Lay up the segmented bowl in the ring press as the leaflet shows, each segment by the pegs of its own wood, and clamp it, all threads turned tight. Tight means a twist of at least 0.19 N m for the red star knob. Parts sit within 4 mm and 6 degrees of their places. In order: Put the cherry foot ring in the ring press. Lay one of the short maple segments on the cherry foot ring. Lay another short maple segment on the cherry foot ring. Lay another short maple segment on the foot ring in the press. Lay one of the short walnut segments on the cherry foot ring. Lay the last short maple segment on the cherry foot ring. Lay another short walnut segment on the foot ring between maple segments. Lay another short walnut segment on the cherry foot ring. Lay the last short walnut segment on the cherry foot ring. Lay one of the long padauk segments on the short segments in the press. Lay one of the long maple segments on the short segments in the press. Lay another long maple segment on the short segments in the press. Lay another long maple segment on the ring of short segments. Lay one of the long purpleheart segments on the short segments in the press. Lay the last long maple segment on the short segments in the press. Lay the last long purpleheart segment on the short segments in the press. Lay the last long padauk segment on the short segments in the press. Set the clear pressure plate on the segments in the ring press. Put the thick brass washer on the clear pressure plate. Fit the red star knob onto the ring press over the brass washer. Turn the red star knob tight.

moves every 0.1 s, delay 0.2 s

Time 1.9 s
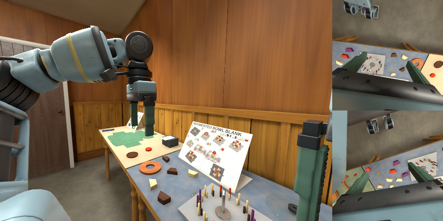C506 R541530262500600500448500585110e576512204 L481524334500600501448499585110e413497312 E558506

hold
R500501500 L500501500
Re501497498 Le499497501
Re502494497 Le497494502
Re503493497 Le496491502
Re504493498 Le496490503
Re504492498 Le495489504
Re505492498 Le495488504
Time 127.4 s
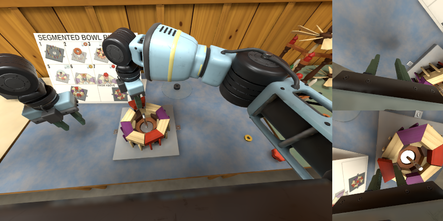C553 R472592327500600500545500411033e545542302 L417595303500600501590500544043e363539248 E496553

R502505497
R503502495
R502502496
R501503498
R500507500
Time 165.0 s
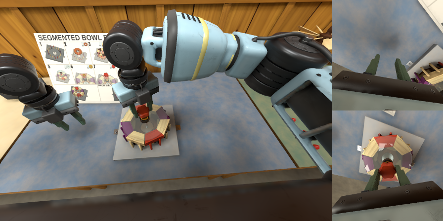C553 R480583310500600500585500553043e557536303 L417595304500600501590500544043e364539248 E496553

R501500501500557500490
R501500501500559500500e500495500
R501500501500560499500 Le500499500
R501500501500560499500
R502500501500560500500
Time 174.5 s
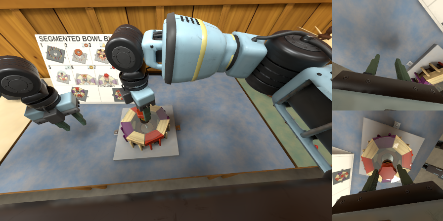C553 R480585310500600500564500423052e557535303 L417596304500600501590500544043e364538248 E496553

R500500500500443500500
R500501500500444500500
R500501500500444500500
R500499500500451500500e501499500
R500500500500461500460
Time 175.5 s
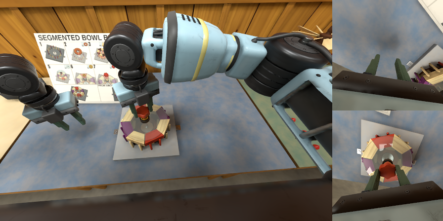C553 R480584310500600500591500542043e557536303 L417595304500600501590500544043e364538248 E496553

R501500501500554500500
R501500501500554500500e499496500
R501500501500554500500
R501500501500554500500e502494499
R502500501499554500500 Le501498501
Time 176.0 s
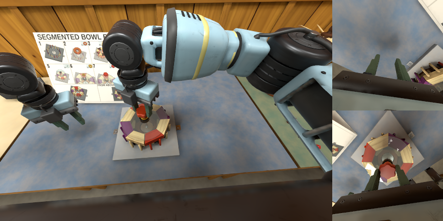C553 R480582309500600500585500447043e557533303 L417594303500600501590500544043e364538248 E496553

R502500501499554500500e500497500
R502500501500554499500
R502500500500554499500e501493499
R502500500499554499500
R502500500499554499500
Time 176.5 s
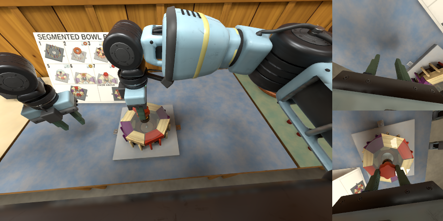C553 R480583310499600501501501400043e557532303 L417594303500600501590500544043e364538248 E496553

R502500500499554499500e500494500
R502500500499554500500
R502500500499554500500
R502500500499554500500
R502500500499554500500e500493499
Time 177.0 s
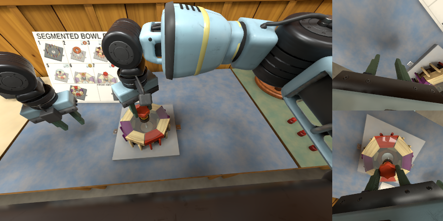C553 R480582310500600501416500446043e557529302 L417594303500600501590500544043e364538248 E496553

R501500500499553500500
R501500500500552500500
R501500500500536500500
R501500500500514500500
hold
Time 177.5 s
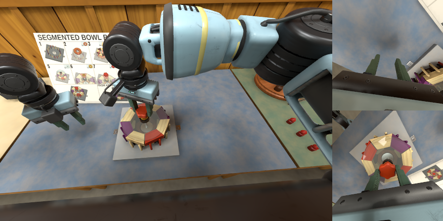C553 R480583310500600501408500538043e557527302 L417595303500600501590500544043e364538248 E496553

R501500500500501500500
hold
R501500500500501500500
R501500500500508500500e502495499
R501500500500518500500
R501500500500523500500
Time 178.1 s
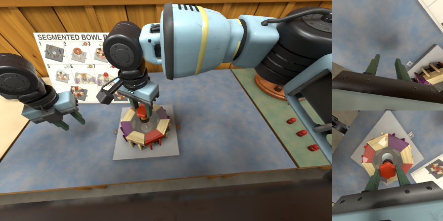C553 R480583310500600501411500546043e557527302 L417595303500600501590500544043e364538248 E496553

R501500500500524500500
R501500500500517500500
hold
hold
R501500500500504500500
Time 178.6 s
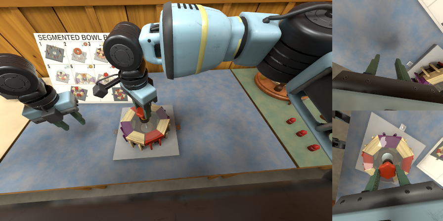C553 R480584310500600501430500572043e557525302 L417595304500600501590500544043e364538248 E496553

R501500500500505500500
hold
hold
R501500500500503500517
hold
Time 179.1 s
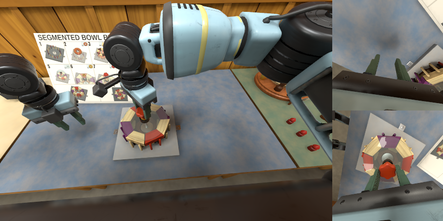C553 R480584310500600501432499573043e557525302 L417595304500600501590500544043e364538248 E496553

hold
hold
R500498500
R500489500
R502479500
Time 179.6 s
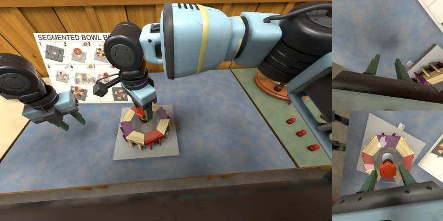C553 R481584310500600501434500575060e557525302 L417595304500600501590500544043e364538248 E496553

R510478499
R522482497e521488498
R539485494e538489497
R553487491499500500500e553491494
R560489491
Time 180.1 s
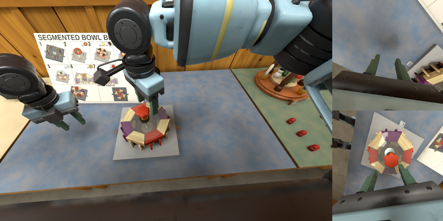C553 R487574309500600501434499575060e562521301 L417595304500600501590499544043e364538248 E496553

R557491491
R545493493
R530496495
R515499498
hold
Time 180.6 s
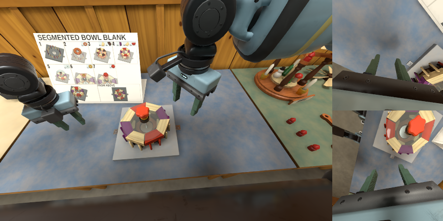C553 R515569305499600501434499575060e590518296 L417595304500600501590500544043e363538248 E496553

R500500500
hold
hold
hold
hold
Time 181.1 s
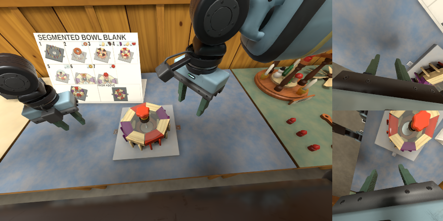C553 R518568304500600500434500575060e594519295 L417595304500600501590500544043e364538248 E496553

hold
hold
hold
hold
hold
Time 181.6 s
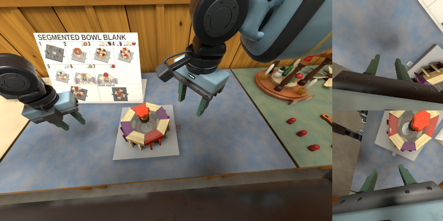C553 R518568304500600500434500575060e594519295 L417595304500600501590500544043e364538248 E496553

done
